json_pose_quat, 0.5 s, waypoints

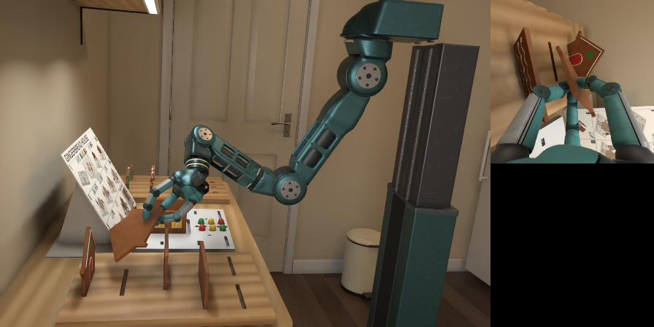R 564 196 141, 60 54 -59, 80 -45 40, 3, tips 0 -6 153, 14 8 152, -6 4 152. Base. Camera 350 1161 513, 1 -97 -22, -100 -3 7
{"arm": {"position": [0.564, 0.196, 0.141], "rotation": [0.048, -0.721, -0.523, -0.452], "gripper": 0.003, "thumb": [0.000, -0.006, 0.153], "index": [0.014, 0.008, 0.152], "middle": [-0.006, 0.004, 0.152]}, "base": [0.000, 0.000, 0.000]}

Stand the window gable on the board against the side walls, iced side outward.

{"arm": {"position": [0.581, 0.151, 0.156], "rotation": [-0.050, -0.488, -0.672, -0.555], "gripper": 0.000, "thumb": [0.000, 0.008, 0.145], "index": [-0.002, -0.001, 0.143], "middle": [0.008, -0.005, 0.142]}}
